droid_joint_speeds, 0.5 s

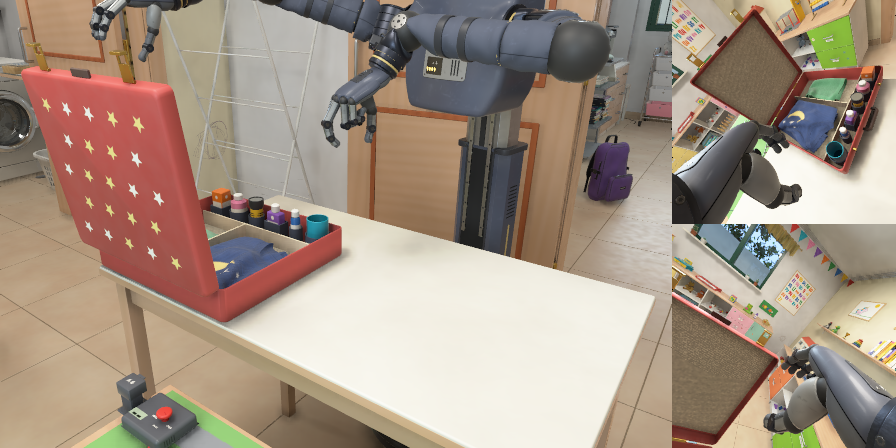R joints 116 42 -113 77 60 -37 56, 769 -276 449, 50 0 -87, 87 1 50, 70, tips 15 4 125, 21 89 126, 4 90 126, -13 90 121, -27 89 109. L joints 90 38 -86 124 58 -78 67, 475 53 276, 0 0 -100, -93 36 0, 55, tips 15 -12 125, 24 -81 125, 6 -82 125, -10 -41 66, -22 -39 59. Torso joints 712. Base. Camera 1201 818 533, -62 -69 -38, -74 67 0

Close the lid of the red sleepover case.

[0.00, 0.01, 0.00, -0.01, 0.01, 0.01, -0.02, 0.27, 0.000, 0.000, 0.000, 0.000, 0.000, 0.000, 0.000, 0.000, 0.000, 0.000, 0.000, 0.000, 0.000, 0.000, 0.000, 0.01, -0.02, 0.00, -0.01, 0.00, -0.01, 0.00, 0.43, 0.000, 0.000, 0.000, 0.000, 0.000, 0.000, 0.000, 0.000, 0.000, 0.000, 0.000, 0.000, 0.000, 0.000, 0.000, 0.000, 0.000, 0.000, 0.397]
